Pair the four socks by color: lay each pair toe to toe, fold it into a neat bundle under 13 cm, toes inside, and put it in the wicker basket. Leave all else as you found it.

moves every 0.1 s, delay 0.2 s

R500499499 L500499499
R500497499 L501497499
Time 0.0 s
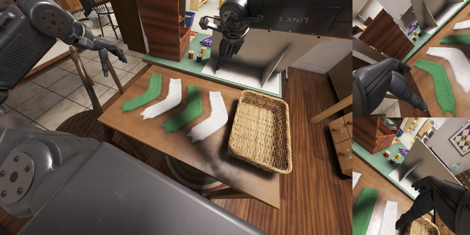C556 R542565354500600500546500589081t513490603i518589604m503590605r489590602l476588586e573513269 L442569350500600500454500411081t513510603i518411604m503410605r489410602l476412586e382557284 E527555

R500493498e499494501 L501492499e500493501
R501485498e500486501 L501485498e500486500
R501477498e500478501 L500477498e500477499
R501471498e499474501 L500471498e500473500
R500467498e498472500 L500466499e501471503
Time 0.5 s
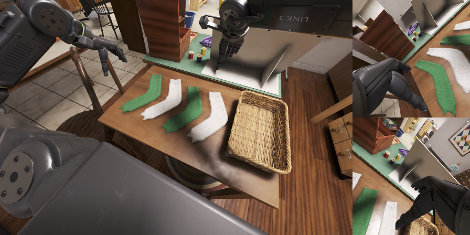C556 R542565354500600500546500589081t513490603i518589604m503590605r489590602l476588586e573513269 L443569350500600500454500411081t513510603i518411604m503410605r489410602l476412586e382557284 E527555

R500468499e498473500 L501468499e501472503
R500470499e499474501 L501471499e501473502
R501471499e499474501 L500472498e500472500
R501472498e499474501 L500471498e500472500
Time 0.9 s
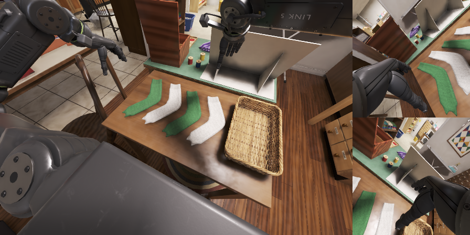C556 R542564354500600500546500589081t513490603i518589604m503590605r489590602l476588586e573512269 L442567351500600500454500411081t513510603i518411604m503410605r489410602l476412586e382557284 E527555

R501474498e499475501 L500473498e500474500
R501475498e499476501 L500474499e500475501
R500476499e499476501 L501475499e500476501
R500475499e499476501 L501474499e500475500
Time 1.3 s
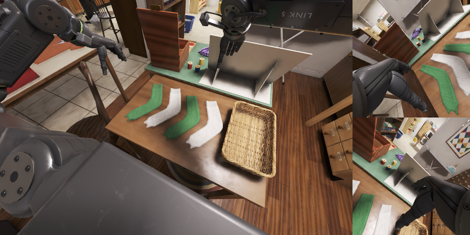C556 R542563354500600500546500589081t513490603i518589604m503590605r489590602l476588586e573511269 L442567350500600500454500411081t513510603i518411604m503410605r489410602l476412586e382555284 E527555

R500474499e499475501 L501474498e500474500
R501473498e500475501 L500473498e500474500
R501474498e500475501 L500475498e500474499
R501480498e500477502 L500480499e499475498
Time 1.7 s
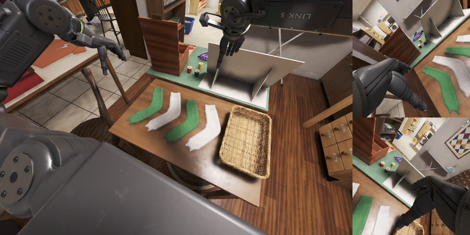C556 R542564354500600500546500589081t513490603i518589604m503590605r489590602l476588586e573512269 L442567350500600500454500411081t513510603i518411604m503410605r489410602l476412586e382557284 E527555

R500488498 L501488499e499483498
hold
R500498499
hold
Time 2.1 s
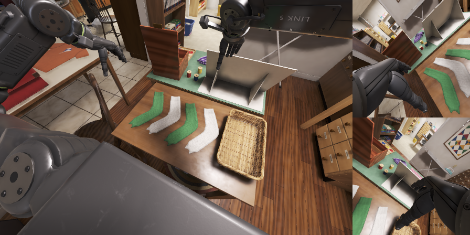C556 R542565354500600500546500589081t513490603i518589604m503590605r489590602l476588586e573513269 L442569350500600500454500411081t513510603i518411604m503410605r489410602l476412586e382557284 E527555

hold
L500498498
hold
hold
L500501499500499500500
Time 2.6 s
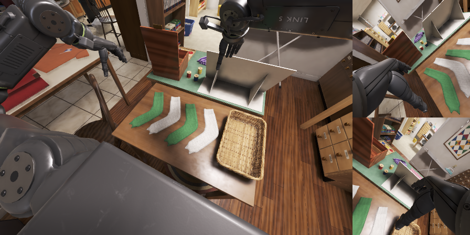C556 R542565354500600500546500589081t513490603i518589604m503590605r489590602l476588586e573513269 L442569350500600500454500411081t513510603i518411604m503410605r489410602l476412586e382557283 E527555

L498503499499498499500
L496507499499496497500e500508497
L495511499498494496500e500511496
L494514499497493495500e499514494
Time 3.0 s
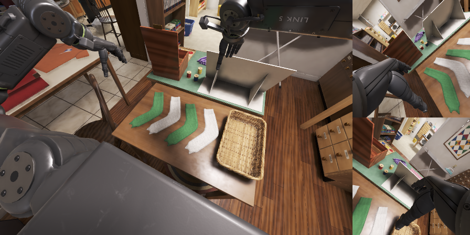C556 R542565354500600500546500589081t513490603i518589604m503590605r489590602l476588586e573513269 L442570351501600499455499411081t513510603i518411604m503410605r489410602l476412586e382557283 E527555

L495519499496491494500e500516494
L496523499495490492500e501520494
L499527499494490491500e502526494
L502531499494490489500e504529494
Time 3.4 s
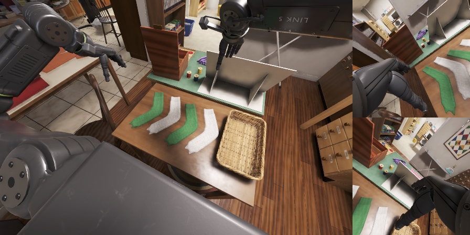C556 R542565354500600500546500589081t513490603i518589604m503590605r489590602l476588586e573513269 L440576351507600496463498407081t513510603i518411604m503410605r489410602l476412586e382561281 E527555

L509535499493490488500e506534495
L517538499492491486500e510537499
L527540498491492485500e514541502
L538540497490494483500e519543506
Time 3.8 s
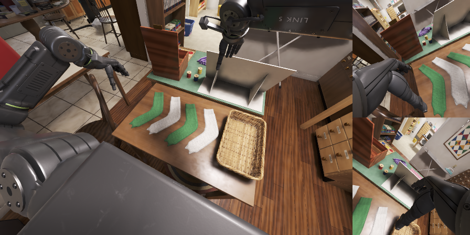C556 R542565354500600500546500589081t513490603i518589604m503590605r489590602l476588586e573513269 L441585351519598490473496404081t513510603i518411604m503410605r489410602l476412586e383571279 E527555

L551538496490496483500e524545511
L565535494490499482500e530546517
L579529491491502482500e537545523
L591521487491505482500e543542528
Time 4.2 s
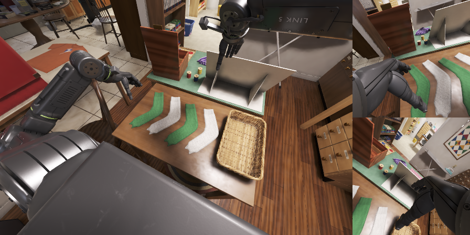C556 R542565354500600500546500589081t513490603i518589604m503590605r489590602l476588586e573513269 L456600350540589480479488403081t513510603i518411604m503410605r489410602l476412586e388585280 E527555

L601511481492508483500e549537533
L608502474494512484500e555530538
L612493465496515486500e559523541
L612485455498518488500e562513544
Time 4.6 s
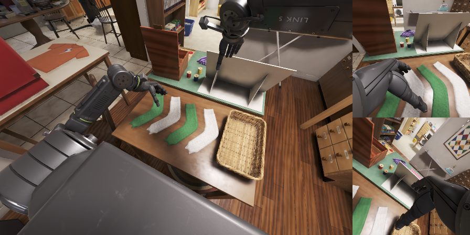C556 R542565354500600500546500589081t513490603i518589604m503590605r489590602l476588586e573513269 L487607345555577468470482406081t513510603i518411604m503410605r489410602l476412586e402599289 E527555

L608479446500520491500e564503546
L601477437503521494500e565494546
L591478430506522497500e565484545
L578481425508522499500e563476541
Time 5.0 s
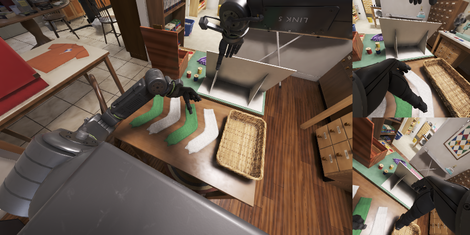C556 R542565354500600500546500589081t513490603i518589604m503590605r489590602l476588586e573513269 L524603329556569454449484415081t513510603i518411604m503410605r489410602l476412586e422605304 E527555

L565487423510522501500e560468538
L551494425512520503500e556462533
L538503430515519505500e553457529
L526511439516517507500e548454524
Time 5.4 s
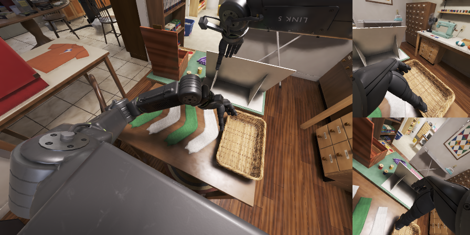C556 R541565354500600500546500589081t513490603i518589604m503590605r489590602l476588586e572513269 L550597304543574448429492430081t513510603i518411604m503410605r489410602l476412586e444598318 E527555

L516518449517516508500e543452519
L508522460517514509500e537452515
L501525470518511509500e533453511
L496526480517509509500e529455507
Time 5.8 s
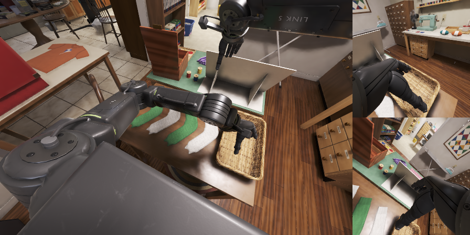C556 R541565354500600500546500589081t513490603i518589604m503590605r489590602l476588586e572513269 L558601285527586457417498444081t513510603i518411604m503410605r489410602l476412586e461583327 E527555

L493525488516507508500e525458504
L492523496515506508500e521461502
L491520501513505507500e515468501
L492516504511504506500e513473499
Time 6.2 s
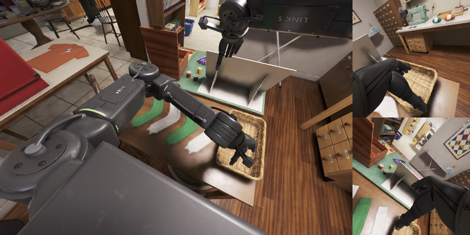C556 R541565354500600500546500589081t513490603i518589604m503590605r489590602l476588586e572513269 L557611279515595472412500453081t513510603i518411604m503410605r489410602l476412586e472568330 E527555

L493512504508502504500e510480498
L494508503506501503500e506486499
L496505502e503492499
L498502500502501501500
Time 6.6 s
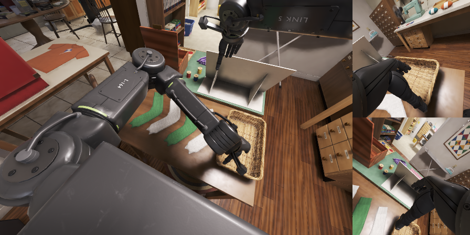C556 R541565354500600500546500589081t513490603i518589604m503590605r489590602l476588586e572513269 L554616280508598484410500456081t513510603i518411604m503410605r489410602l476412586e477558330 E527555

hold
hold
hold
hold
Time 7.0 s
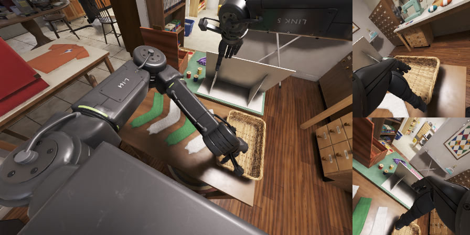C556 R541566354500600500546500589081t513490603i518589604m503590605r489590602l476588586e572513269 L553618281506599486410500457081t513510603i518411604m503410605r489410602l476412586e478557330 E527555

hold
L500499498
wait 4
R497502498500501504500 L499499499
R492505496499504512500
R484510494498509524500e509509500
R476513493497515536500e513511499
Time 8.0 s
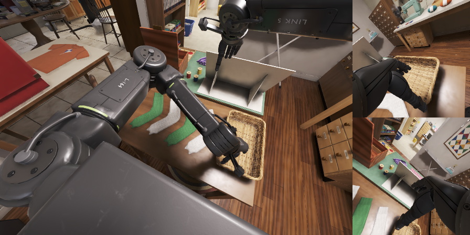C556 R541566354499600500546500589081t513490603i518589604m503590605r489590602l476588586e573513269 L553618281506599486410500457081t513510603i518411604m503410605r489410602l476412586e478557330 E527555

R469512492495522548500e518513498
R465506492491529558500e524516498
R464497494486537568500e528519496
R468486498479545577500e532525495
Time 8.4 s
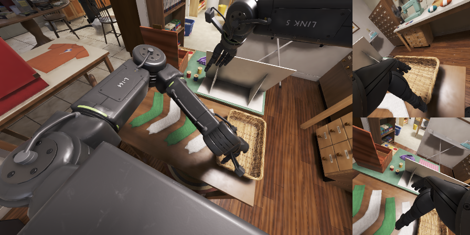C556 R531569352456590501556527578081t513490603i518589604m503590605r489590602l476588586e577515268 L553617281506599486410500457081t513510603i518411604m503410605r489410602l476412586e478556330 E527555

R479475505472553585500e535528492
R497467513463560590500e537530489
R520466520455564594500e538532486
R545473525447565597500e538535483
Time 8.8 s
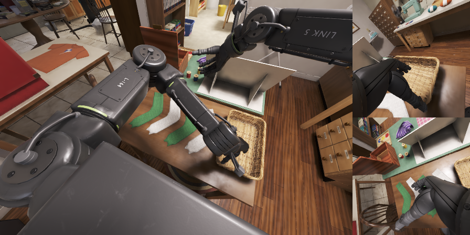C556 R519563353407525527534587536081t513490603i518589604m503590605r489590602l476588586e587522267 L553617281506599486410500457081t513510603i518411604m503410605r489410602l476412586e478556330 E527555

R567488527442565600500e537536480
R584508523438564601500e535537478
R593530514436563601500
R594552501437562598500
